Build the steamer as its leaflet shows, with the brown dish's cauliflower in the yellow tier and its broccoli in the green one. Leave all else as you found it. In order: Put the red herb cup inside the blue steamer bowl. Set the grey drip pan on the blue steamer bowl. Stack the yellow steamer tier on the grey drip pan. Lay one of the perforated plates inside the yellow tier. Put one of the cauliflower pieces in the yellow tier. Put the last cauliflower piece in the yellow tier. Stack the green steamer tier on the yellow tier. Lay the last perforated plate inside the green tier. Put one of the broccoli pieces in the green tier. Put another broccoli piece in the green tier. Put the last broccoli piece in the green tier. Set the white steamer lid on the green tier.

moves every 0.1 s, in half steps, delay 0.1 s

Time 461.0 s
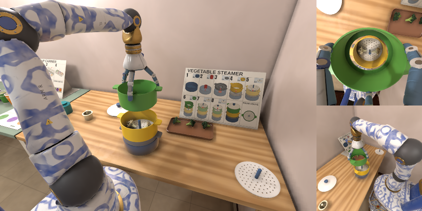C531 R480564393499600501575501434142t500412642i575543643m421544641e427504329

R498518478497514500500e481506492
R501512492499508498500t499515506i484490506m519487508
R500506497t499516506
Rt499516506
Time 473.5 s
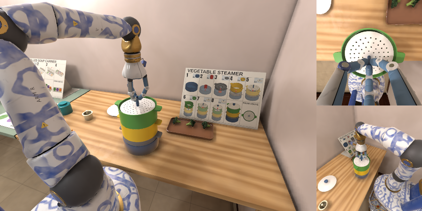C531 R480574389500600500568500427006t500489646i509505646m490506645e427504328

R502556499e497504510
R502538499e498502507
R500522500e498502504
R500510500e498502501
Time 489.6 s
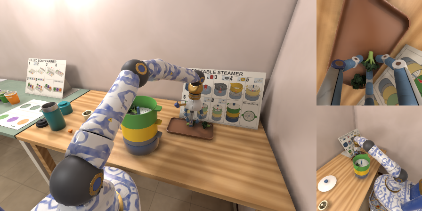C531 R545625422500600500532500595038t500474647i523513647m476515647e483541375

Rt500510496i488494495m512493495
hold
hold
Rt500508497
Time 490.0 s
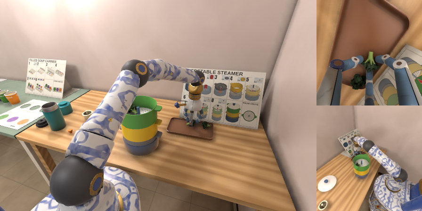C531 R545625422500600500532500595036t500475646i522513646m476514646e483541375

hold
R500500500
hold
R500494500
R500482500e493498501
R499458498500500497500
R497434500502498493500
R492414496504498489500
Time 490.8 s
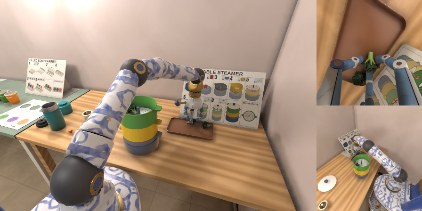C531 R545619422501600500532499595036t500475646i522513646m476514646e480537373

R485400491503500485500
R475396487502498483500
R462400481502498483500e433438463
R450406475502498483500e424438455
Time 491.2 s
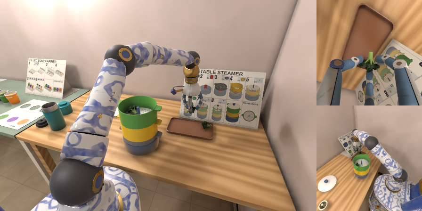C531 R541597419513599504530493595036t500475646i522513646m476514646e468523366

R440414468502498483500e424438442
R432422465502498483500m510492495e422438429
R422430459502498483500e423442418
R415440457502498483500e427446407
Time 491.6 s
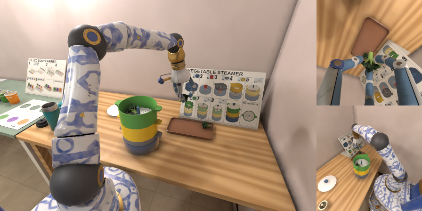C531 R528579412525597507528486595036t500475646i522513646m476514646e451509350

R410450454502498483500e440452397
R414458455502500486500
R422466459502500486500
R430472463500500487500
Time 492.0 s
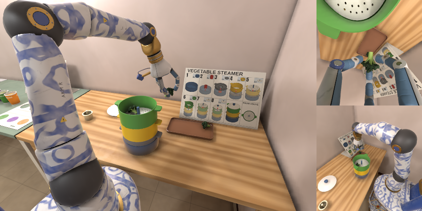C531 R509568403536593511525480595036t500475646i522513646m476514646e441499327

R426474461500498487500e447498435
R421474458500498484500e408516445
R424484461502500486500
R440502468501500489500
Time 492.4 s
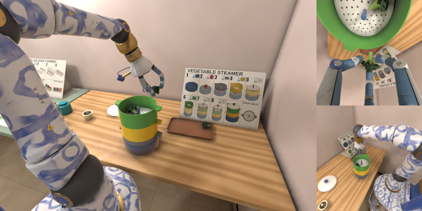C531 R493563395546588513521476595036t500475646i522513646m476514646e426501313

R465512482499500493500
R483514491499500496500
R495512497
R497506500
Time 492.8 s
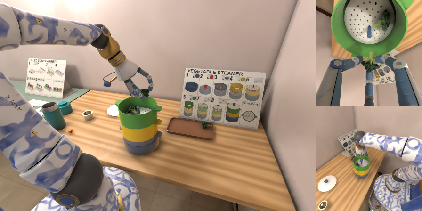C531 R487566391550586513519474595036t500475646i522513646m476514646e419504310

R500502500
Rm510494497
hold
hold
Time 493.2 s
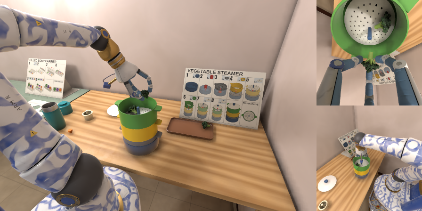C531 R486566391550586513519475595036t500475646i522513646m476514646e419504310

R500510500
R498524501502500499500
R498544501
R497560500
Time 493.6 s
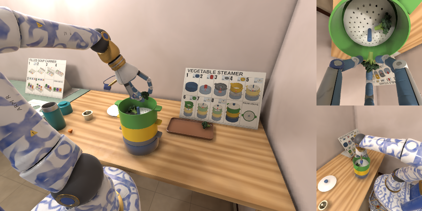C531 R486570391550585513519474595036t500475646i522513646m476514646e418505311

R499560498
R499550498
R500536500
R500520500
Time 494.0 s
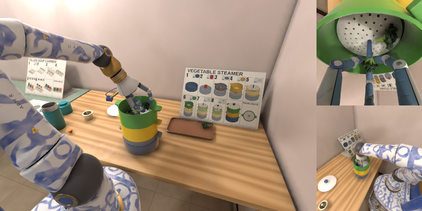C531 R486583391550585513519474595036t500475646i522513646m476514646e417505315

R502510499
R500502500
hold
hold
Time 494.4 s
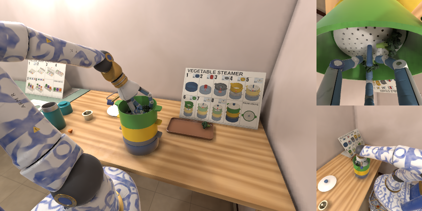C531 R486585391550585513519474595036t500475646i522513646m476514646e417505315

Rt500506498i492495497m508495497
R500498500t500502499i497498499m503498499
R500496500t500499500i501500500m499500500
Rt500499500i501501500m499501500
R500498500t500498500i501501500m498501500
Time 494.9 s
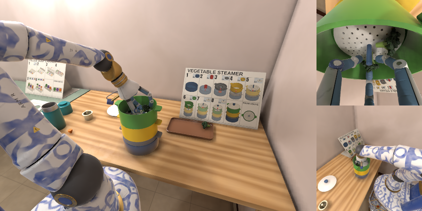C531 R486584391550585514519474595039t500473647i523513647m475515646e417505315

Rt500498500i502501500m498501500
Rt500496500i503502500m497502500
Rt500496500i504503500m498501500
hold
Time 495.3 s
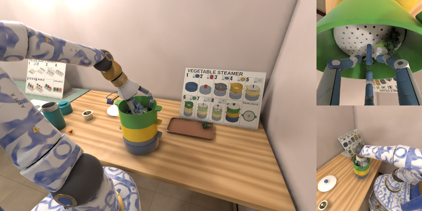C531 R486584391550585513519474595046t500469647i525515647m472516647e417505315

Ri503501500
R500496500
R500486500i501500500
R500468500
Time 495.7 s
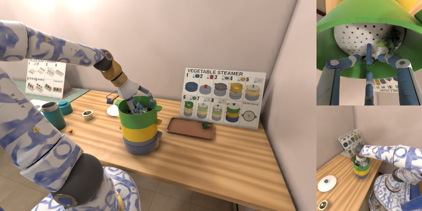C531 R486583391550586513519474595049t500468647i528516647m472516647e417505314

R500446500
R504432502501504502500
R514434505502510506500
R527448509506514511500t500495500i504502500m496502500
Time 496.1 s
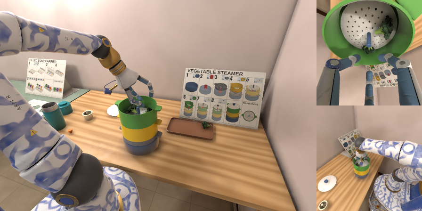C531 R487569391549586513523473594049t500468647i528516647m472516647e419504312

R552470518507518512500e551480526
R573492524508522514500e572478543
R586512532508526517500
R590522531508528517500
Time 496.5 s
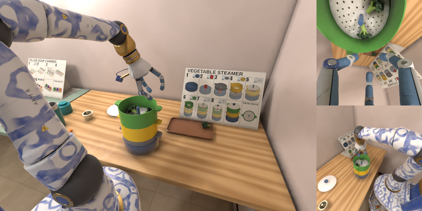C531 R501567396540591510541472587057t500463647i532518647m468518647e434500321

R587528531510528515500e550508577
R583532531510526515500e532522589
R586538532508528517500
R593542531506530518500
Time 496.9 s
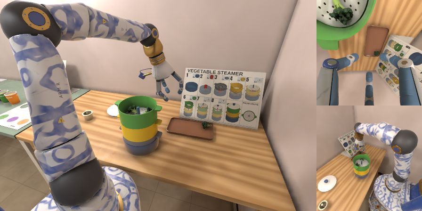C531 R520573403531595507562474574058t500463647i532518647m468518647e444504340

R593544531506530518500
R592546532505530516500
R592550532505532516500
R587556531505532516500
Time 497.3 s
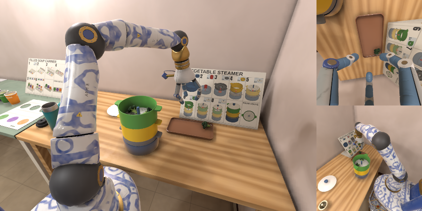C531 R540583409519598504581482556058t500463647i532518647m468518647e462516360

R585562527502532516500
R579566527502532516500
R570574524501530514500
R558576518500528513500
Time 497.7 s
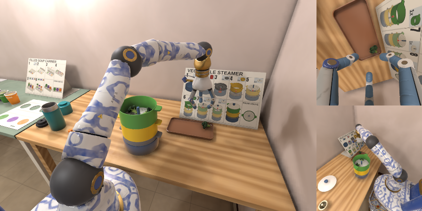C531 R557597415508600501594492535058t500463647i532518647m468518647e484533370

R538572513501524512500
R522560508500520510500
R508542504499514506500
R504528502500508503500
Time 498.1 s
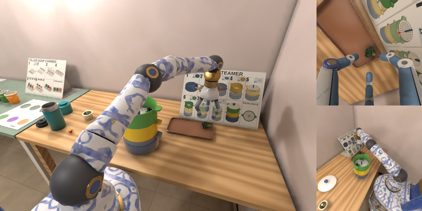C531 R563609417501600500598499520058t500463647i532518647m468518647e495545371

R500512500
R500504500
hold
hold
R500514500
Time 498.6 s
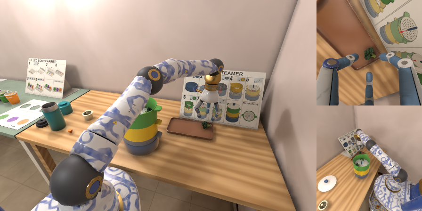C531 R563611417500600500598500518058t500463647i532518647m468518647e495546371

R500530503e495516509
R500548503
R498560501t500503500i497499500m502499500
R500550500t500508500i492496500m507496500
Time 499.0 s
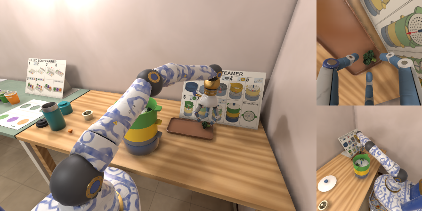C531 R563621417500600500598500519057t500463647i532518647m468518647e495550374

R500530500t500512500i489494500m510494500
R499514498t500512500i489494500m510494500
R500504500t500512500i489493500m511494500
Rt500507500i494496500m506497500
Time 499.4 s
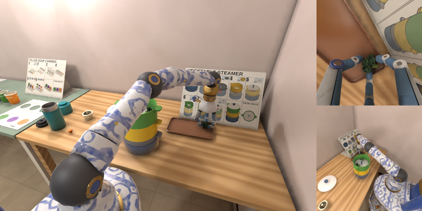C531 R563625417500600500598500519035t500475647i522513648m477513647e494551374

Rt500503498i495497497m505497497
Rt500506496i491494494m509495495
Rt500508495i488493493m512493494
Rm511493495
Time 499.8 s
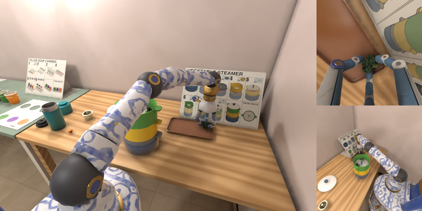C531 R563625418500600500598500518034t500476646i521512647m478513647e495551374

hold
Ri489494495
hold
R500496500
R500488500
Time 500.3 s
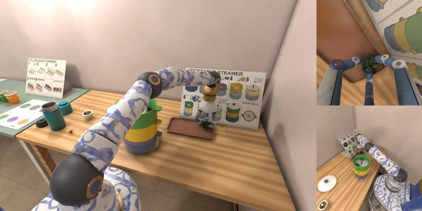C531 R563625417500600500598500519033t500476646i521512647m478513647e495551374

R499474498
R496450498497494500500
R489428496494486502500
R474414490491478505500
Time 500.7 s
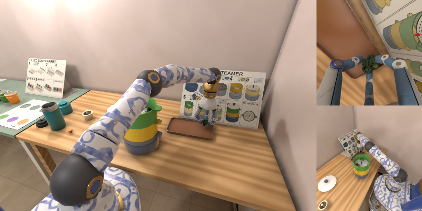C531 R562617417500600499598500522033t500476646i521512647m478513647e494547373

R458412482487472505500
R441416477487470505500e458456498
R429424472486472508500
R420432469486472508500
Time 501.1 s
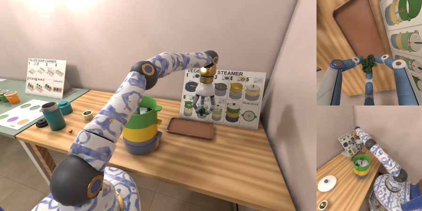C531 R551598413498599490591506541033t500476646i521512647m478513647e486537371

R418438467486470508500
R416442467485470510500
R414446465486472511500
R412448465487472513500
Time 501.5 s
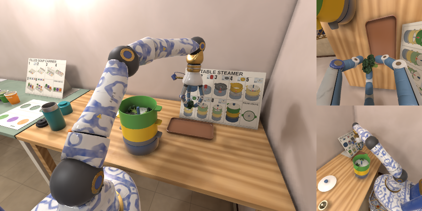C531 R534585405495598480579516559033t500476646i521512647m478513647e471525367

R410450464486472511500
R410452464487472513500e443460469
R410450464487472513500
R410450464485472514500
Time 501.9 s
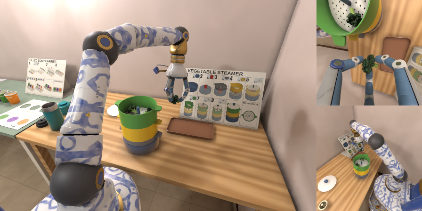C531 R514574397492595470564528572033t500476646i521512647m478513647e459515359

R409452465487472515500
R409456465488474517500
R409458462488474517500
R413470464488476517500
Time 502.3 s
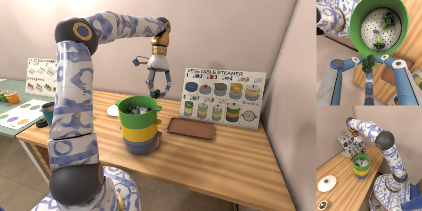C531 R494564389490591460544540580033t500476646i521512647m478513647e451507347

R420484469488478514500i489495495
R437506475490482513500
R455524482493486511500
R477526490496492508500
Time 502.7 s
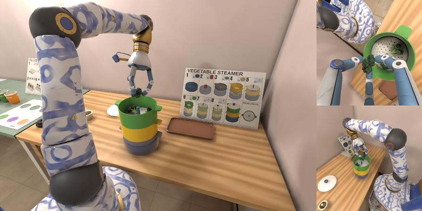C531 R479562383488587452527549583033t500476646i521512646m478513647e448503341

R492518496497494505500
R500512500
hold
R500502500
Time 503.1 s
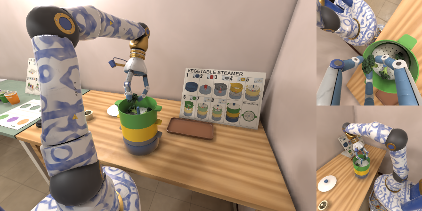C531 R477566382487586450522551583033t500476646i521512646m478513647e448504341

hold
hold
hold
R500510500
R499524498e492504506
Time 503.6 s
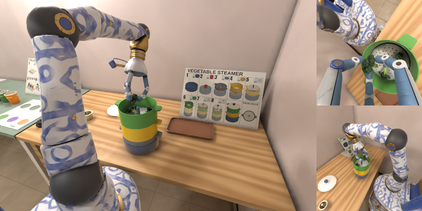C531 R477567382487586450522551583033t500476646i521512646m478513647e448504342

R500542500e490508510
R498558501501500502500e493508513
R500558500e494508515
R500550500
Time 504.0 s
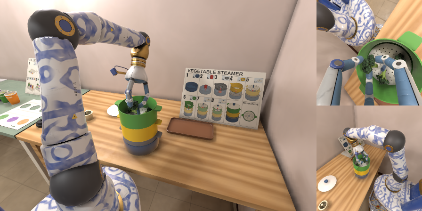C531 R477577382486586450522552583033t500476646i521512646m478513647e446506345

R500534500
R500520500
R500508500
R500502500
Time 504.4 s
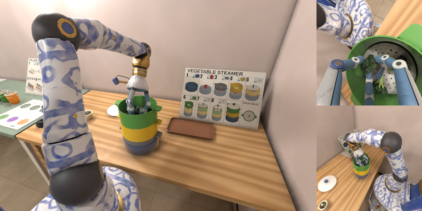C531 R477584382486586450522551583033t500476646i521512646m478513647e446507346

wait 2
Rt500504499i494497498m506496498
R500498500t500501500i499500500m501500500
R500496500t500499500i501500500m499500500
R500496500t500498500i501501500m499501500
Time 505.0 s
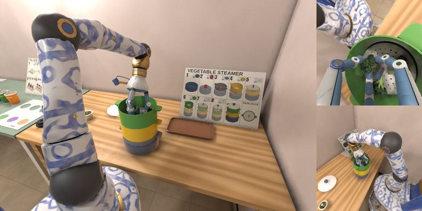C531 R477584382486586451522551583036t500475646i522513647m477514647e446507346

Rt500498500i502501500m498501500
Rt500497500i502501500m498501500
Rt500496500i504502500m497502500
Rt500496500
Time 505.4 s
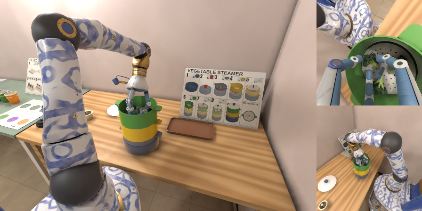C531 R477583382486586451522551583042t500471646i524514647m474515647e446507346

hold
R500498500
R500486500
R500472500
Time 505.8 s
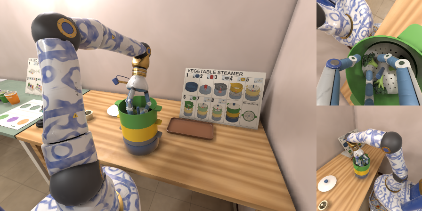C531 R477582382486586451522551583046t500469646i527516647m473516647e446506346

R500448500
R498430501t500498500i502501499m499501499
R494432512504500499500
R485446530509498498500i502501500
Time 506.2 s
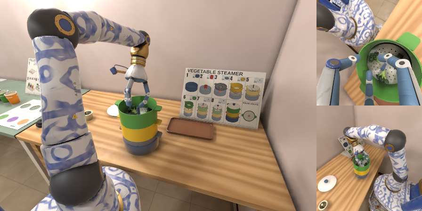C531 R476569383487587452522550584049t500467646i528516646m472516646e447504342

R471468553513496500500m499500500
R460490575514496499500
R454510587514498499500
R450524592517496499500e477534549
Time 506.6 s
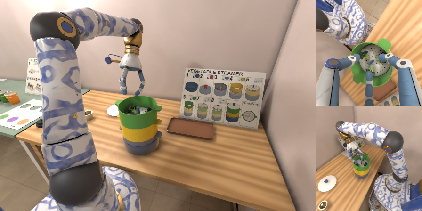C531 R468566398489591461521541589050t500467646i529517647m472516646e445508348

R452532594520496500500e476536547
R450534592520496500500
R452536591520496500500
R452538594519496498500
